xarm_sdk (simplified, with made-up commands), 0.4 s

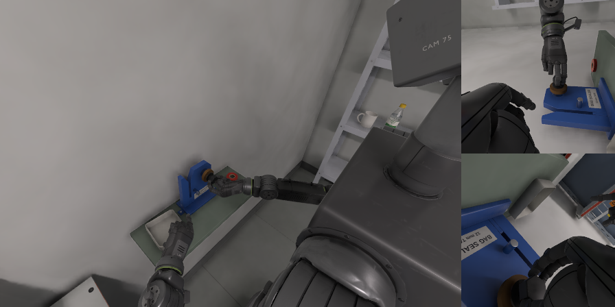R 497 -81 137, 100 0 1, 0 99 -17, 23, tips 12 21 104, 20 56 105, 5 57 105, -8 36 47, -18 35 43. L 426 144 146, 82 -29 -50, 0 87 -50, 60, tips 13 11 103, 13 -89 104, 5 -36 63, -9 -34 55, -18 -32 50. Base. Camera 115 326 715, 48 -62 -62, -75 -66 7
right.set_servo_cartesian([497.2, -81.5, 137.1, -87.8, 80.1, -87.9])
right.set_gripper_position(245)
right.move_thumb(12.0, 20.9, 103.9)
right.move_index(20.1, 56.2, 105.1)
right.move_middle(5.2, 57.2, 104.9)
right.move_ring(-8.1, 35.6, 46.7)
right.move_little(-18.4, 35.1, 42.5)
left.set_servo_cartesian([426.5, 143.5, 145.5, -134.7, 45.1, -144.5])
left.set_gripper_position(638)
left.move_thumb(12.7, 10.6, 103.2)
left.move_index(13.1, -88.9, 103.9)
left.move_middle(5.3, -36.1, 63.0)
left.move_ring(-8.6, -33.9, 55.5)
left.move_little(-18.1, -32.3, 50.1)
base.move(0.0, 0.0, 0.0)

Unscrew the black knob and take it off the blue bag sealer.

right.set_servo_cartesian([497.3, -84.0, 137.3, -90.0, 22.8, -90.3])
right.set_gripper_position(88)
right.move_thumb(11.6, 37.7, 98.9)
right.move_index(18.9, 47.2, 102.8)
right.move_middle(5.3, 47.3, 102.0)
right.move_ring(-8.2, 34.9, 47.2)
right.move_little(-18.1, 35.2, 42.5)
left.set_servo_cartesian([426.6, 143.7, 145.4, -134.7, 45.1, -144.5])
left.set_gripper_position(639)
left.move_thumb(12.6, 10.3, 103.3)
left.move_index(13.6, -89.0, 104.3)
left.move_middle(5.1, -35.8, 63.3)
left.move_ring(-8.6, -34.0, 55.7)
left.move_little(-17.5, -32.2, 50.5)
